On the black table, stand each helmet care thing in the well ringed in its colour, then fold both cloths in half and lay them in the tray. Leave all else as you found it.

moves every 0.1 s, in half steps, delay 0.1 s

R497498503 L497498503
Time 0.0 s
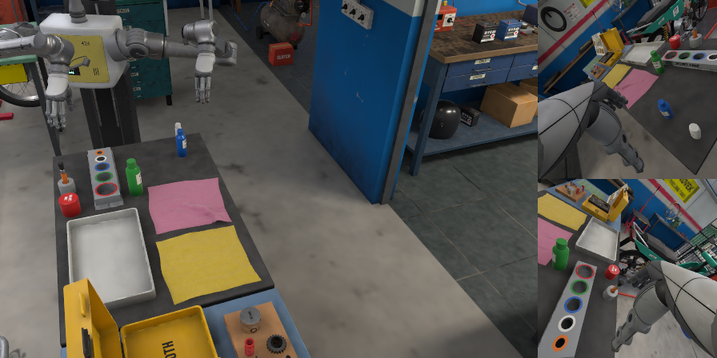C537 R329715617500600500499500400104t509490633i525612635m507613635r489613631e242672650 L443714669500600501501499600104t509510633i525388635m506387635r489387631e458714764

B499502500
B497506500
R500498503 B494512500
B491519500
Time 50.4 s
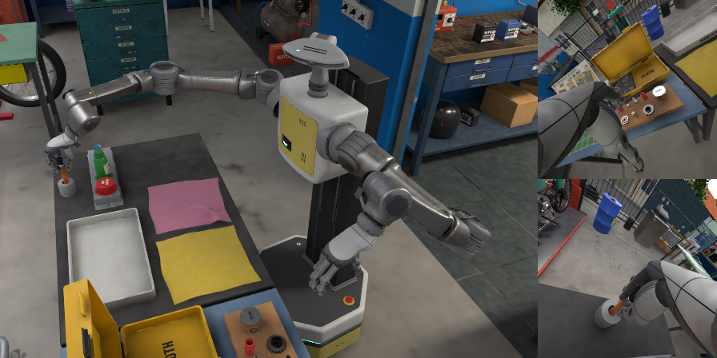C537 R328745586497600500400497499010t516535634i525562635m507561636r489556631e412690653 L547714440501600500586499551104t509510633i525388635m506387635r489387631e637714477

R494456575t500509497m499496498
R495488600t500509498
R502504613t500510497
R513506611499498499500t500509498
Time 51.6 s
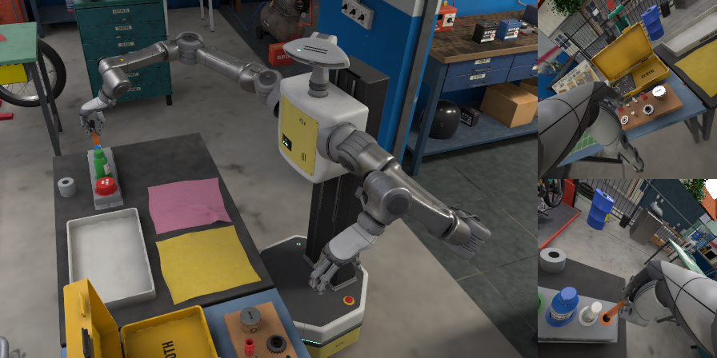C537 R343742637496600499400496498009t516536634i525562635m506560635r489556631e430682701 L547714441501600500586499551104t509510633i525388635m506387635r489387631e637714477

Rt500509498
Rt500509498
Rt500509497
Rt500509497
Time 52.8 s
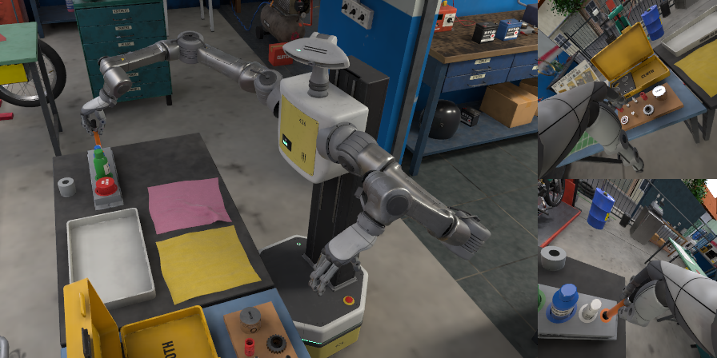C537 R343742637497600499400497498010t516535634i525562635m506560635r489556631e430682701 L547714441501600500586499551104t509510633i525388635m506387635r489387631e637714477

R496534501t500509498
R497534500t499509498
R501536501t499509498
R501538501t499509498
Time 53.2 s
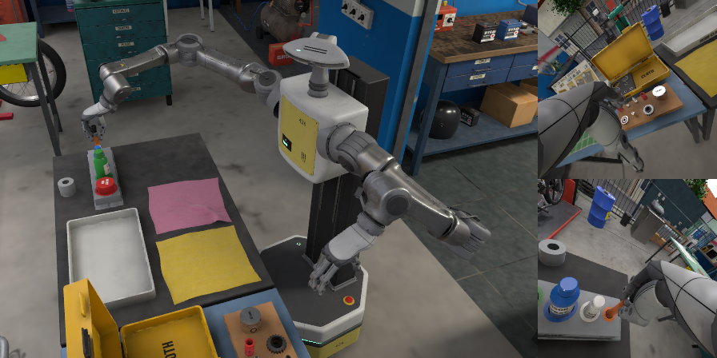C537 R342750637497600500400497498010t516535634i524562635m506560635r489556631e429685700 L547714441501600500586499551104t509510633i525388635m506387635r489387631e637714477

R503532500t499509497
R501518501t499509497
Rt499509497
Rt499510497i499493497
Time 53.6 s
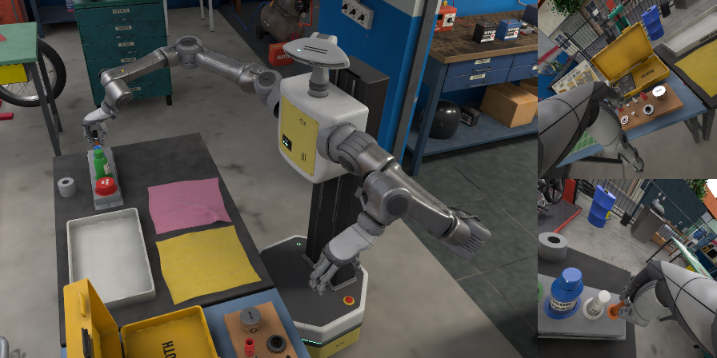C537 R342754637497600499400497498009t516535634i524562635m506560635r489556631e428687700 L547714441501600500586499551104t509510633i525388635m506387635r489387631e637714477

Rt499512496i499492497m500496498
Rt500506498i500496499m500498499
Rt500499500i500500501m500500501
Ri500501500m500501500r500501500
Rt500499500m500501500
Ri500502500m500502500r500502500
Rt500499500m500502500r500502500
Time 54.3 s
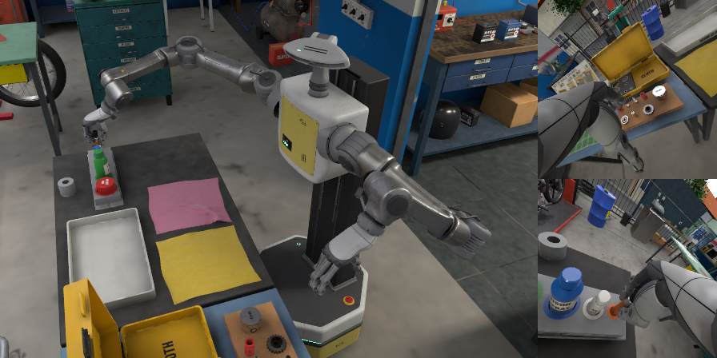C537 R342754637497600499400497498012t516534634i525563635m506561635r489556631e428687700 L547714440501600500586499551104t509510633i525388635m506387635r489387631e637714477

Rt499495500i499506500m500506500r500506500
Rt499492500i500509500m500511500r500508500
Ri500509500m500511500r500513500
Rt500497500
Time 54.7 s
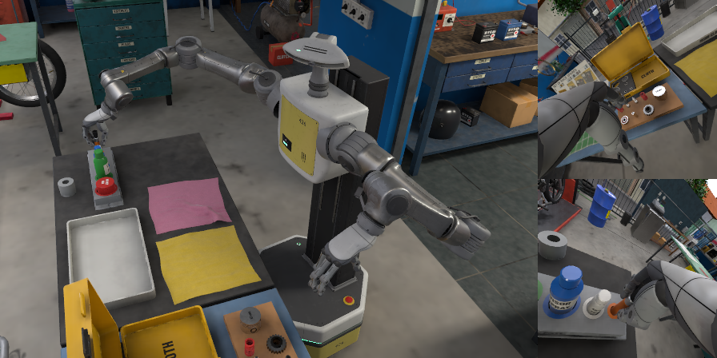C537 R342755637497600499400497498026t515528634i525570635m506570635r489564631e428687700 L547714441501600500586499551104t509510633i525388635m506387635r489387631e637714477

Rr500509500
Rt500501500
R501484501
R501462501
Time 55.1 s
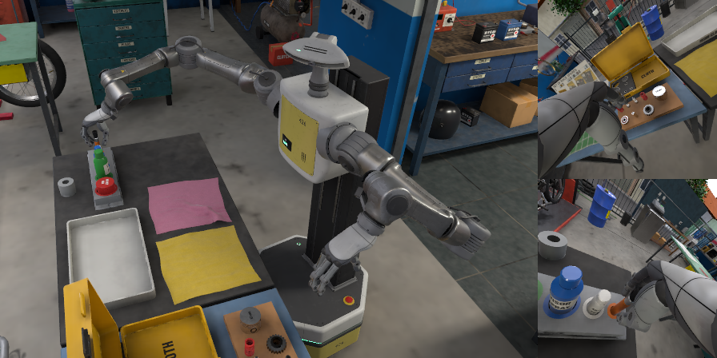C537 R342755637497600499400497498031t515527634i525574636m506574635r489575631e428686700 L547714441501600500586499551104t509510633i525388635m506387635r489387631e637714477

R503434500
R503410500
R503428500
R501484501
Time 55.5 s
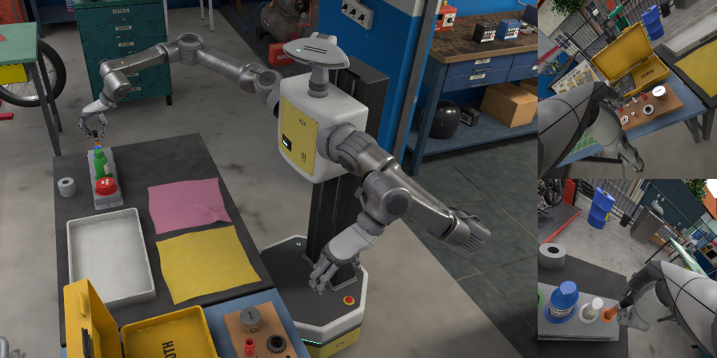C537 R342743637497600499400497498031t515527634i525574636m506574635r489575631e430683701 L547714441501600500586499551104t509510633i525388635m506387635r489387631e637714477

R500532500
R500552503
R500540503
R503520503
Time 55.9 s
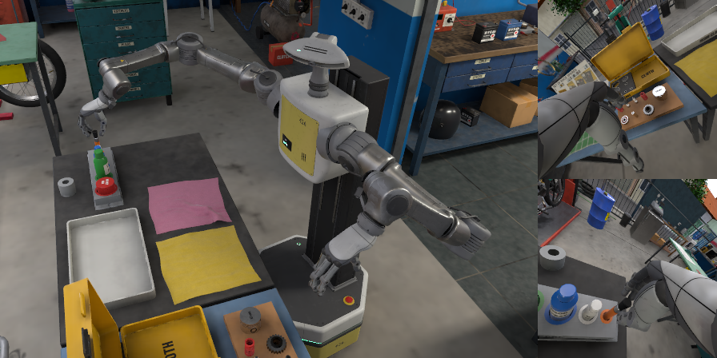C537 R342745637497600499400497498031t515527634i525574636m506574635r489575631e429684700 L547714440501600500586499551104t509510633i525388635m506387635r489387631e637714477

hold
hold
hold
Lm500501500
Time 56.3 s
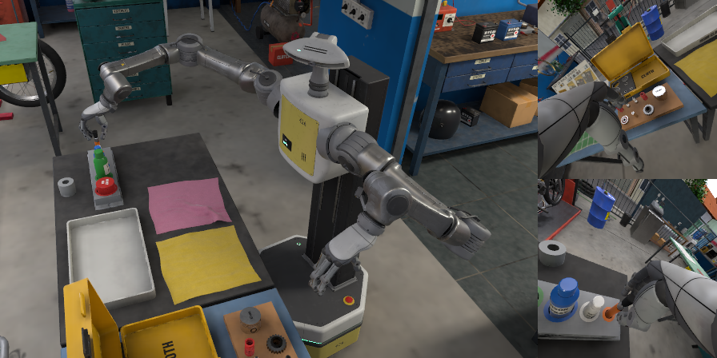C537 R342748637497600499400497498031t515527634i525574636m506574635r489575631e429684701 L547714441501600500586499551104t509510633i525388635m506387635r489387631e637714477

Li497500500m499516499r500509501
Li494500500m498543486r499540495
Li493500500m500558462r500566467
Li495500500m501544450r500554446
Li497500500m502520462r502525453
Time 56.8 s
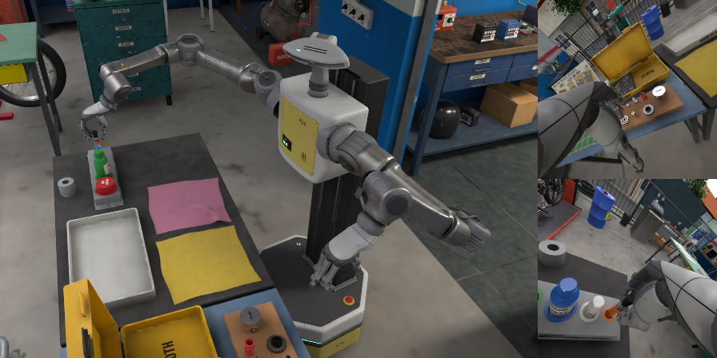C537 R342748637497600499400497498031t515527634i525574636m506574635r489575631e429685701 L547714441501600500586499551079t509510633i518388634m505443608r488446611e637714477

Lr501503474
Lr501500491
Lr500500495
Rt500499500i500502500 Lm500500499
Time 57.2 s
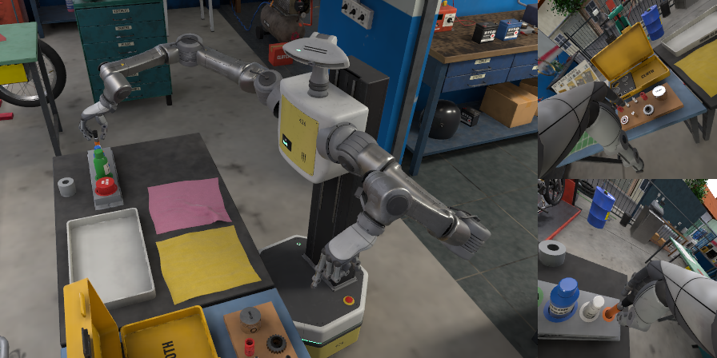C537 R342748637497600499400497498031t515527634i525574636m506574635r489575631e429685701 L547714441501600500586499551073t509510633i516389635m506453581r489456574e637714477

Rt499491502i499511502m500492496r499495498 Lr500500499
Rt496478502i496522502m499477476r499477484
Rt495473501i495530500m500475459r500471465
Rt496473497i494525497m502485459r501476451
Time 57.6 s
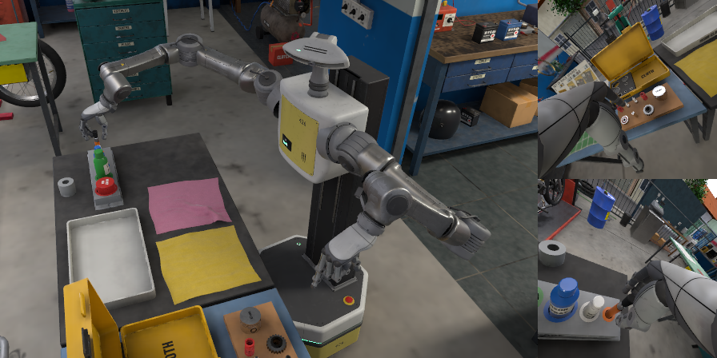C537 R342748637497600499400497498041t513517636i523586638m504562627r488565626e429685701 L547714441501600500586499551073t509510633i516389635m506453580r489457571e637714477

Ri495515497m501496472r501491462
Rr501499482
Rm500500494r501500494
Rr500501496
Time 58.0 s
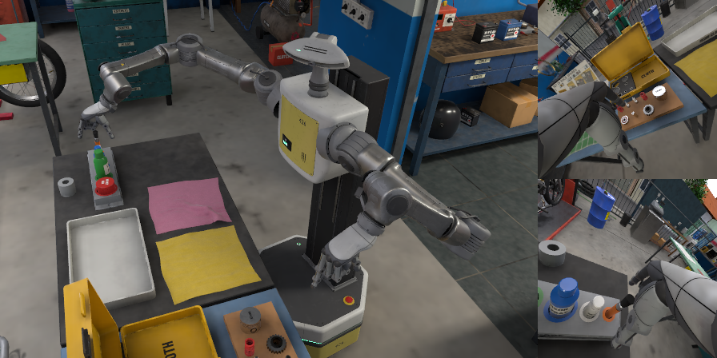C537 R342748637497600499400497498072t509491633i517611634m506547583r489542576e429684701 L547714441501600500586499551073t509510633i516389635m506453580r489457571e637714477

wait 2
Rr500500499
hold
R503496500 L500500503t500497501i500501501
R504476499 L484508512500502500500t501494501i500505501
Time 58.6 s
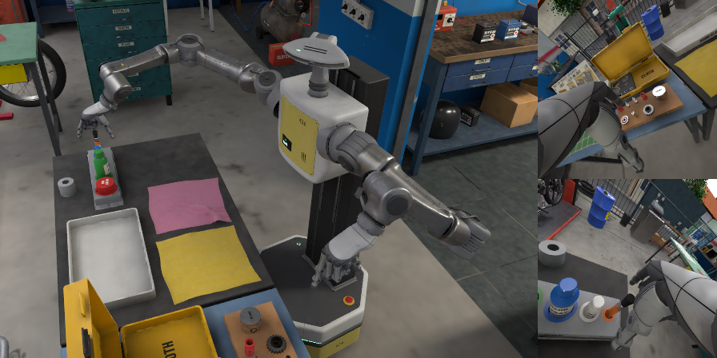C537 R342748637497600499400497498074t509490633i516612634m506548580r489543571e429685701 L547714441501600500586499551073t509510633i516389635m506453580r489457571e637714477

R507450496 L460520525500504500500t502491501i500508501
R525432483500498500500 L437532537500506500500t502490500
R550428466500496500500t501504501i500495502 L419540548500506500500t501498500i500504500
R572450449500494500500t501507501i500490502 L410544553499506501500t501498500i500503500
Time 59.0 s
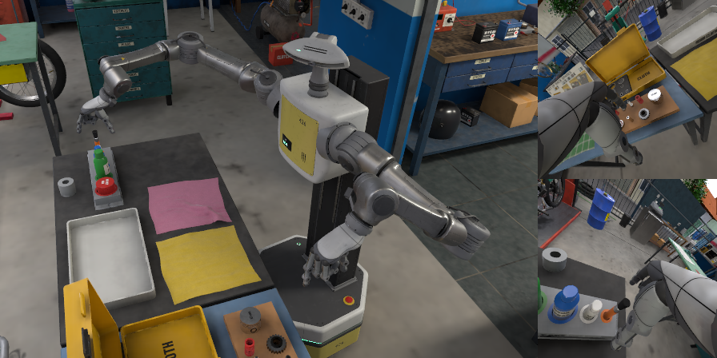C537 R345740635497600499400497498074t509490633i516612634m506548580r489543571e430681701 L539718445501600500587499549059t510500634i516397636m506453580r489457571e635712475

R586482440501494499500t502510501i500491501 L408546553500508503500t501498500i500503500
R592506437501494499500t501506500 L408548553500508503500t500495500i500504500
R593516436500494497500i500497500 L408546553500508503500t500502500i500499500
R580516445500494497500t501503500i500496500 L422538548500506503500t500500499i500500499e455414473
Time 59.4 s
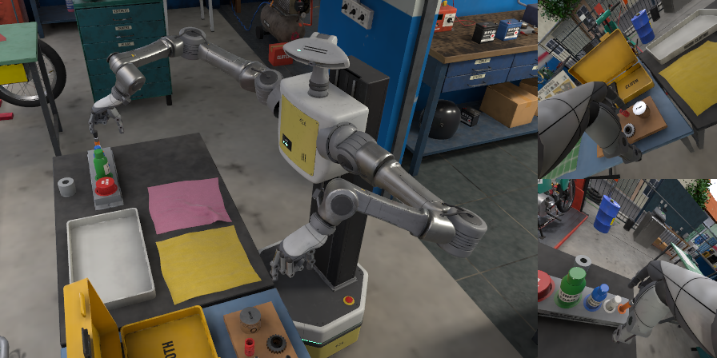C537 R363734622496600500400496494058t510500634i516602635m506547580r489543571e431678701 L518729457502600500590499544053t511496634i516402636m506453580r489457571e625698467

R562512458500494497500t500506501i500493501m500500499r500500499 L440528537501506501500t500491500i500508500m500500499r500500499
R552510465t500501500i500501500m500499500r500501500e490500485 L450524531t500501500i500499500m500499500r499500500
R549508467499496499500t499500500i499500500r500500501e490498482 L454522527501504504500t500499500i500501500m500500501r500500501e444348509
R546508467t500509500i500490500m500500498r500500499e488500481 L459520523t500504500i500497500m500500501r500500501e420298536
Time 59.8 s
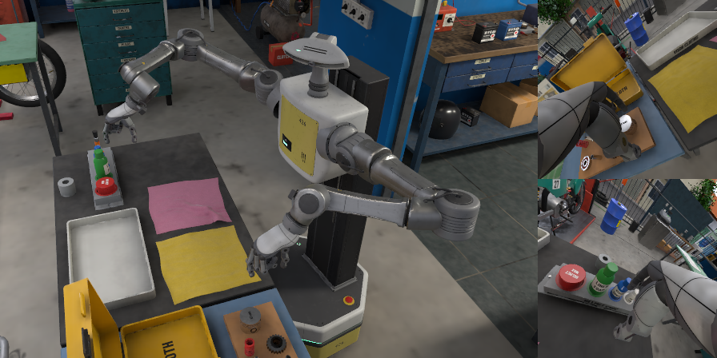C537 R376737613497600500401497490053t511503634i516599636m506547580r489544571e429678698 L505735464502600500591498541051t511495634i516403636m506453580r489457571e615673466

R543508470500496497500t501520500i501479500m500500496r500500497 L462518523500504503500e405326541
R541508471t499497499i500503499m500500501r501500500 L460520527e406396524
R540508470500496500500t499495499i499508499m500500502r500500501 L460522527501504501500e419450505
R552510459500496500500t498489499i499513499r500500502 L450526528501504501500
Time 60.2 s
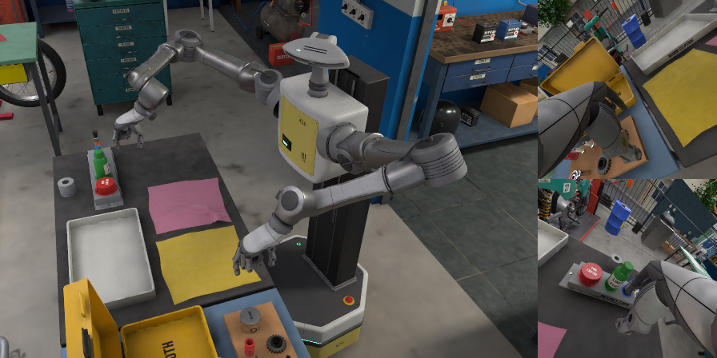C537 R384739606498600500401498488042t512510634i516590636m506547579r490543570e426679695 L496740469501600499592499539053t511497634i516402636m506453581r489457572e596647472

R571514442501494499500i500505500 L431536540501506501500
R582516430501492499500 L413546550501508501500
R582518424500492500500 L406548554501508501500
R581518423499494499500 L421546546500506503500
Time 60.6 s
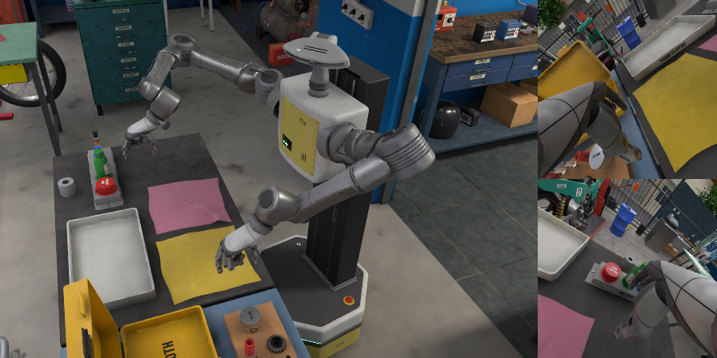C537 R398742593498600500401498483053t511504634i516599636m506547580r489544571e420682683 L481748477502600500594498535054t511497634i516402636m506453581r489457572e571646470

R580518421500494497500 L448546532500506503500
R580516418500492497500 L475536517
R579516417501492499500 L493518507
R574516415500492500500
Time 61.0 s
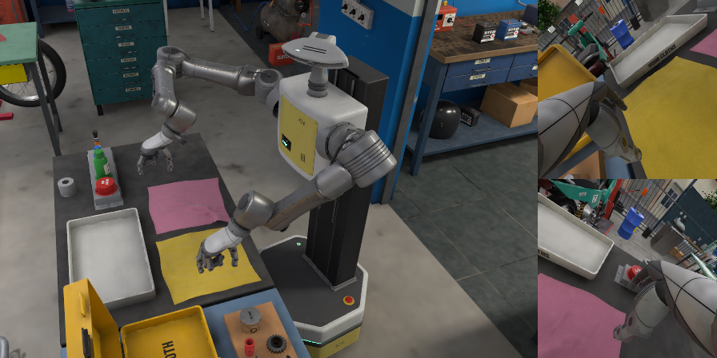C537 R414747576499600500402499479053t511504634i516599636m506547580r489544571e414686662 L471757483502600500595498532054t511497634i516402636m506453581r489457572e561651469

R572516412500492500500
R569518412499494499500 L500498500501500501500
R566518412499494499500 L500498500
R566518412499492499500
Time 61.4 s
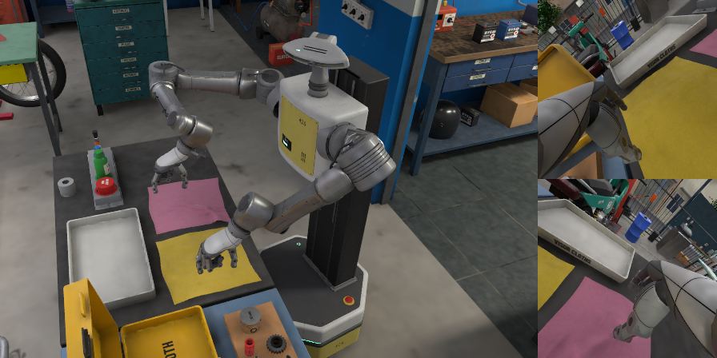C537 R427750560499600500403499475053t511504634i516599636m506547580r489544571e412690643 L471757483501600500595499532054t511497634i516402636m506453581r489457572e561651468

R568518411500492500500
R568518413500492500500
R566516412499494499500
R560514423499494499500
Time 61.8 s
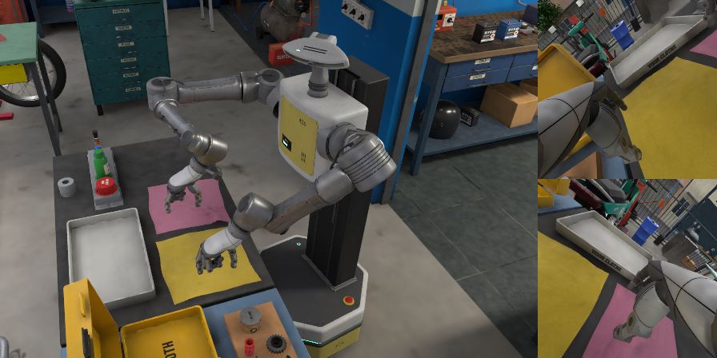C537 R443755539500600501405500469053t511504634i516599636m506547580r489544571e418694614 L471757483501600500595499532054t511497634i516402636m506453581r489457572e561651468

R546512440
R529508463497496500500
hold
R503498500
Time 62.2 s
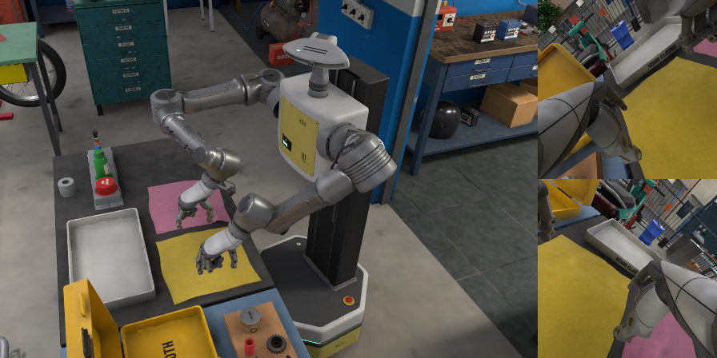C537 R451757527500600501406500466053t511504634i516599636m506547580r489544571e422696604 L471757483501600500595499532054t511497634i516402636m506453581r489457572e561651468

hold
R500498503500500500500
hold
hold
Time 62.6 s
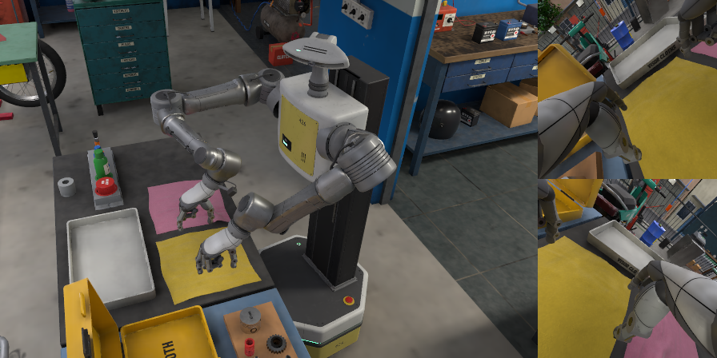C537 R451757527500600500406500466053t511504634i516599636m506547580r489544571e422695604 L471757483501600500595499532054t511497634i516402636m506453581r489457572e561651468

L503496503
hold
hold
L500496503
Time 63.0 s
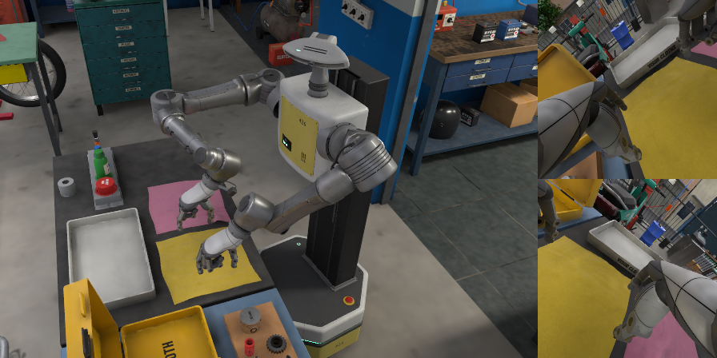C537 R451757527500600500406500466053t511504634i516599636m506547580r489544571e422695604 L471757483501600500595499532054t511497634i516402636m506453581r489457572e562651468

R501498501
hold
L503498500
L505494493497498500500
L508486485496498501500
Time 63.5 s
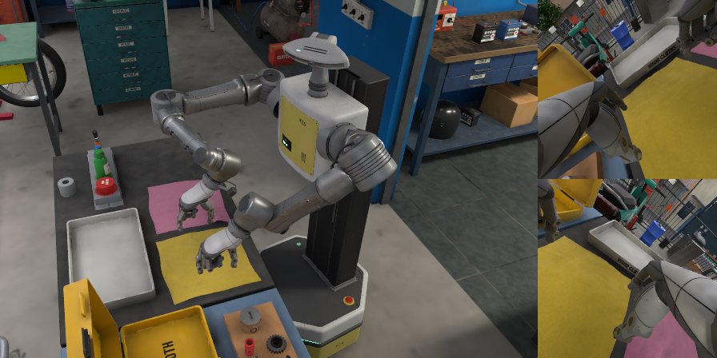C537 R451757527500600500406500466053t511504634i516599636m506547580r489544571e422695604 L471756483501600500595499532054t511497634i516402636m506453581r489457572e562651469

L513480478493496501500
L517476468491496502500e519484507
L522470462491494502500
L527464455489494502500
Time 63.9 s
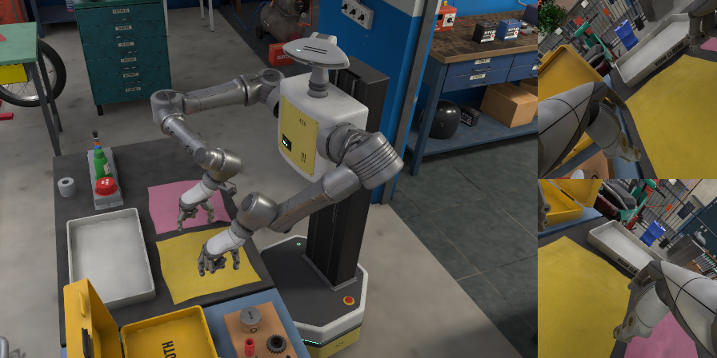C537 R451757527500600500406501466053t511504634i516599636m506547580r489544571e422696604 L474753477499600495594502535054t511497634i516402636m506453581r489457572e568648469

L531462451489492502500e539480511
L536460447489490502500e543480513
L540456446487490503500e550482512
L544456445488490505500e557486511
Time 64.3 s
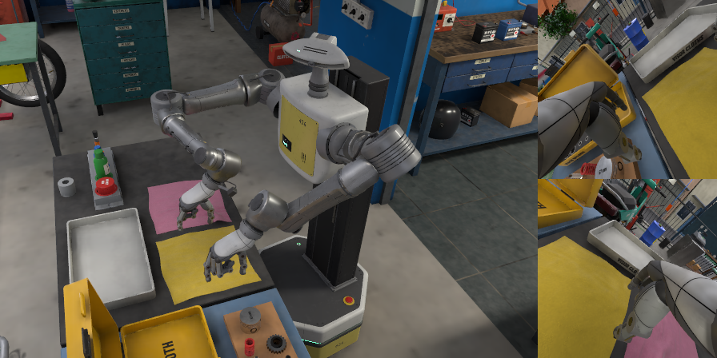C537 R451757527500600500406501466053t511504634i516599636m506547580r489544571e422696604 L480746467498599489592506539054t511497634i516402636m506453581r489457572e576645471

L549456446491488505500e560492511
L550460451491488505500e562498509
L551466458491488505500e563506508
L549472462494490505500e563514505
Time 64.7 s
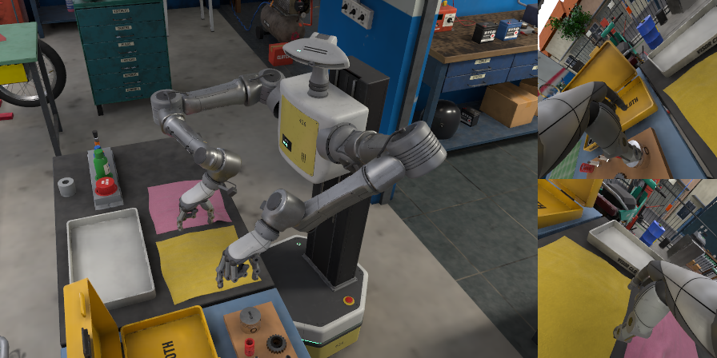C537 R451757527500600500406501466053t511504634i516599636m506547580r489544571e422696604 L489737455495598482588513546054t511497634i516402636m506453581r489457572e590644473

L546480470497492505500e561522502
L542486478500492506500e557530498
L535494485502494506500e551538495
L525500492504494507500e545546490
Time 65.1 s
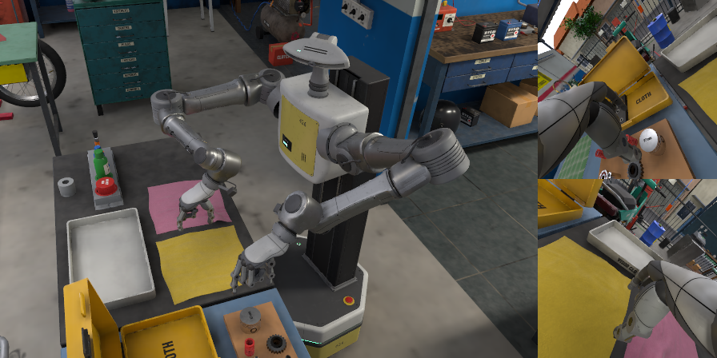C537 R451757527500600500406501466053t511504634i516599636m506547580r489544571e422695604 L499733447491598480584519551054t511497634i516402636m506453581r489457572e607651472

L516504497507496507500e536552487
L506506500508496506500e527558482
L497506503508498503500e517562477
L488510508508498503500
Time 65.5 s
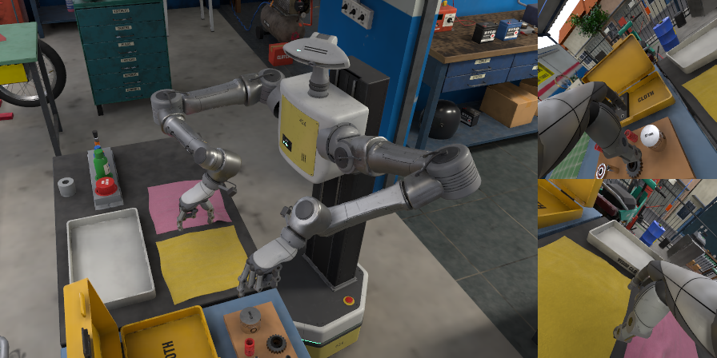C537 R451757527500600500406500466053t511504634i516599636m506547580r489544571e422696604 L501734446486598485581520555054t511497634i516402636m506453581r489457572e613662470

L479510513510500502500
L473512518510502499500e486564467
L467510524509506498500e476556467
L458506534509508498500e465548467
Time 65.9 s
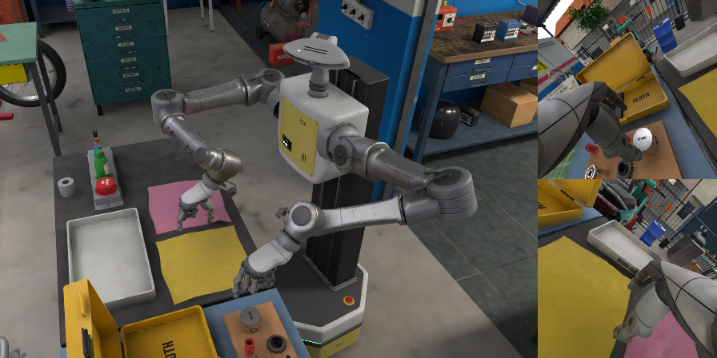C537 R451757527500600500406500466053t511504634i516599636m506547580r489544571e422696604 L497737448486599492581516556054t511497634i516402636m506453581r489457572e611673464

L457508538509510495500e458542468
L458506540506512495500e456532472
L459504541505514493500e451528474
L462500544505514493500e449516479
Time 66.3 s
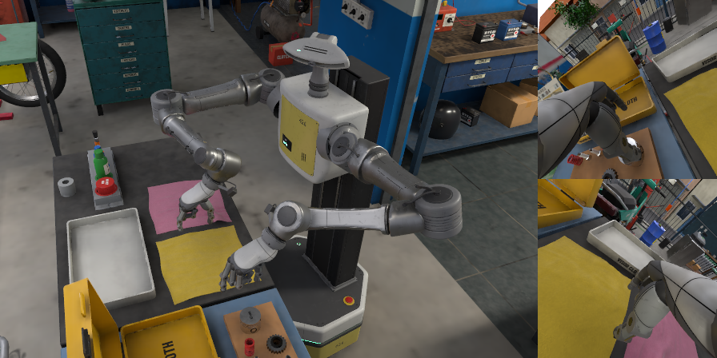C537 R451757527500600500406500466053t511504634i516599636m506547580r489544571e422696604 L488739456489599499586510550054t511497634i516402636m506453581r489457572e602680458

L465498542502514493500e449510481
L469498541501514492500e453506483
L472498538501514492500e457506485
L477496534499512493500e462502488
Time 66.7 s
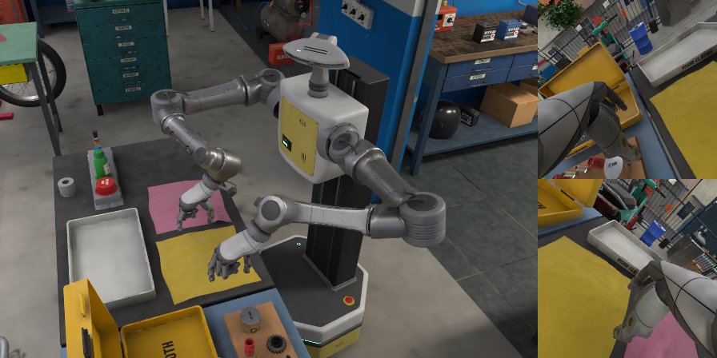C537 R451757527500600500406500466053t511504634i516599636m506547580r489544571e422696604 L481740465495600501591504541054t511497634i516402636m506453581r489457572e593681455

L481494530499512496500e466498492
L484494527499510496500e468496494
L489496521499508496500e472496495
L492496515499504496500
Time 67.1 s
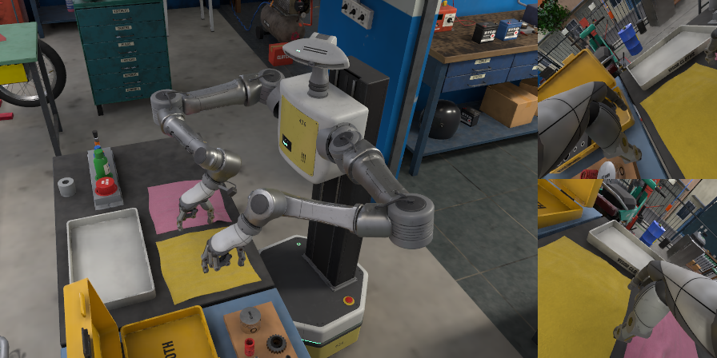C537 R451757527500600500406500466053t511504634i516599636m506547580r489544571e422696604 L477739470499600501594501534054t511497634i516402636m506453581r489457572e588680454

L495496510500502497500
hold
hold
R501504504 L498518513499502501500
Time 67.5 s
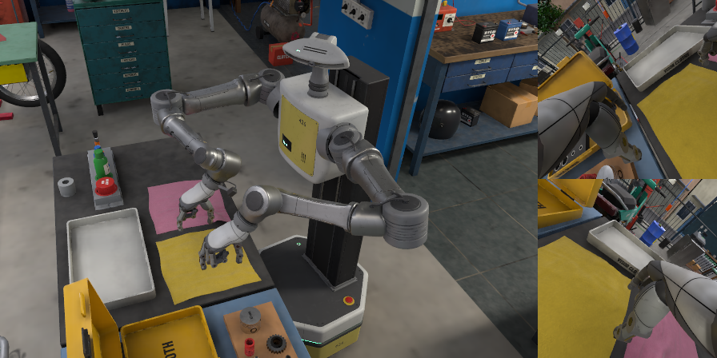C537 R451757527500600500406500466053t511504634i516599636m506547580r489544571e422696604 L476739471501600501595499532054t511497634i516402636m506453581r489457572e585680453

R501510504 L492540524
R501516504500498500500 L487564536
R504520504 L483578542
R505522506499498499500 L483586544
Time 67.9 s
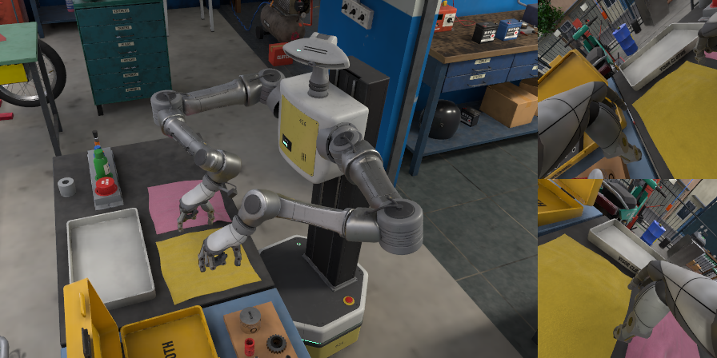C537 R451760527500600501406501465053t511504634i516599636m506547580r489544571e422697604 L474749476501600500595499531054t511497634i516402636m506453581r489457572e580689451

R504524504 L483586542e457566490
R501534504 L490576531499502501500
R501544504 L496562517
R503538503 L500542506
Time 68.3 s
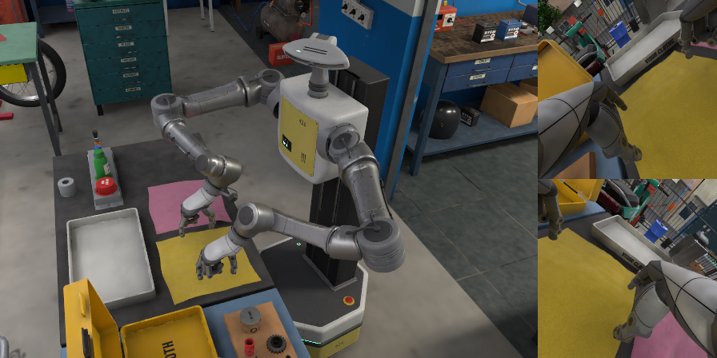C537 R452765528501600500406501465053t511504634i516599636m506547580r489544571e422700604 L471764483501600500595500530054t511497634i516402636m506453581r489457572e574698451

R503526503 L501528501
R500512503 L500512503
R500504503 L500502503
Lt500497500i500502500m500500499r500500499
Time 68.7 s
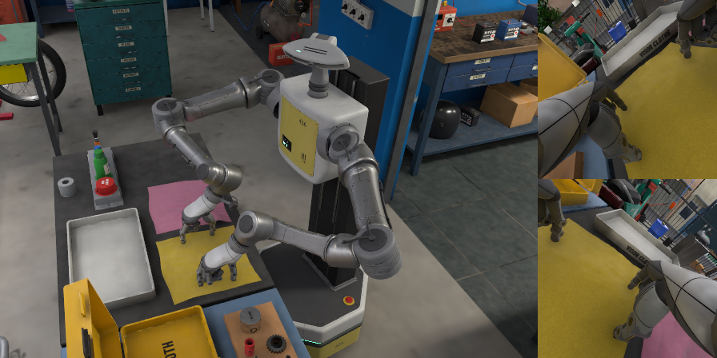C537 R452771528501600500406501465053t511504634i516599636m506547580r489544571e423704604 L471771483500600499595500530054t511497634i516402636m506453581r489457572e573703451

Lt500492500i500507500m500500497r500500497
Rt500502500i500499500 Lt500487500i501513500m500500496
R499502501t501506500i500496500 L500502500t501480499i502521499r500500497
R499504501t501509500i500493500 L500504500t501479499i502521499m500500497r500500497
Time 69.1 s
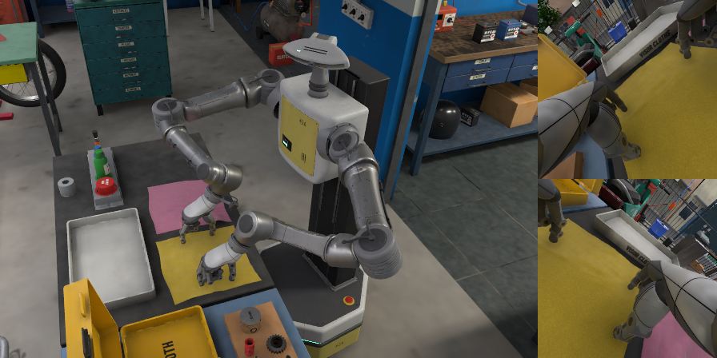C537 R452771528501600500406500465052t511505634i516598636m506547580r489544571e423704604 L471771483500600499595500530045t512491634i516407636m507453577r489457569e573703451

Rt502510500i500490500 Lt501479497i501521497m500500497r500500497
R503504503t502511500i500488500 L503504503t501480497i501519497m500500497r500500497
Rt502511500i501500500 L501504501t501481496i501516496m500500497r500499497
R500504503t502511500i501502500 Lt501483497i501510498m500500497r500499497
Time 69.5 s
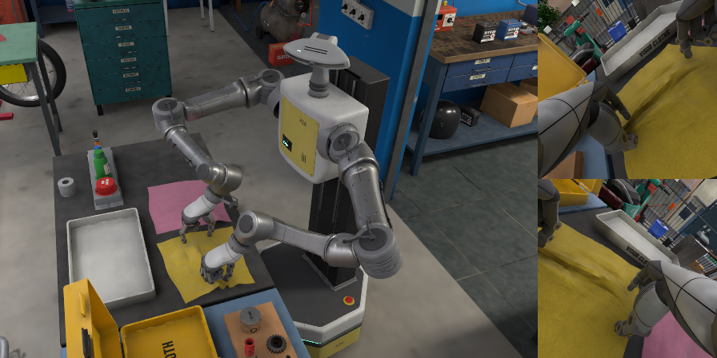C537 R452771527500600500406500465042t512512634i516594635m506547580r489544571e423704604 L471771483500600499595500530014t515473633i518432633m507453573r489456565e573703451

Rt500501500i501496500 Lt501485497i501508498m500500497r500499497
Rt500508499i501488500m500500498r500500498 Lt500489498i500507499m500500497r500499497
Rt501516498i502480499m500500496r500500497 Lt499492498i500507499m500499498
Rt501520497i502478498r500500497 Lt499493498m500499498r500499499
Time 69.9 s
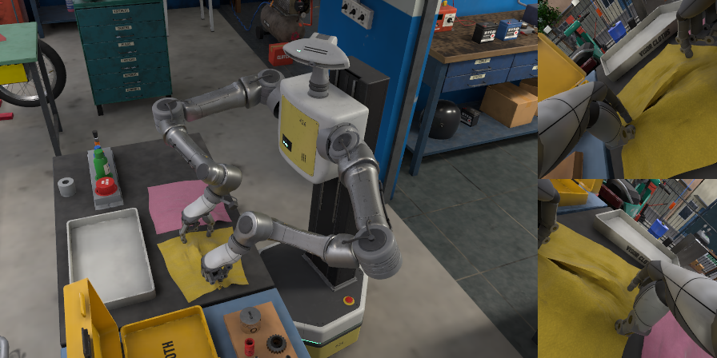C537 R451771527501600500406501465038t513516634i516593635m506547579r489544570e423704604 L471772483500600500595500530000t517460631i518440631m507453569r489455561e573704451

Rt501517498i502478498m500500497r500500497 Lt499495499i500504499m500498499r500499499
Rt500512498i501480497m500500497r500500497 Lt499495499
Rt500510498i501483497m500500497r500500497 Lt499495499
Rt500510498i501486497m500500497r500500497 Lt500493498i501506498
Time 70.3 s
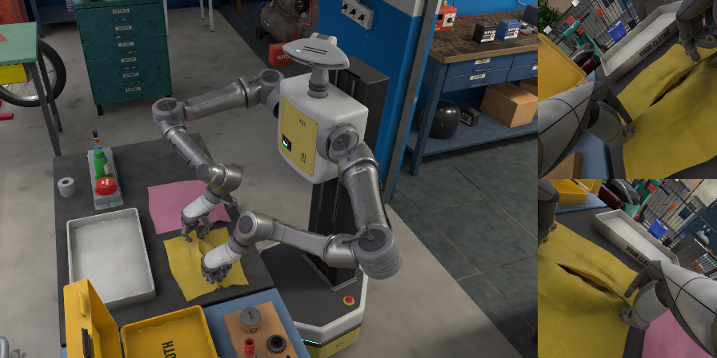C537 R451772527500600500406500465007t516536631i517571633m506547574r489544566e423704604 L471772483500600499595500530000t517459631i518441632m507451568r489454560e573704451

Rt500509498i501489498m500500497r500501497 Lt500491497i501509497
Rt500508498i501491498m500500497r500501497 Lt500490497i502510497
Rt500507498i501491498m500500497r500501497 Lt500490497
Rt499507498i501491497m500501498r500501498 Lt500489496i502511496
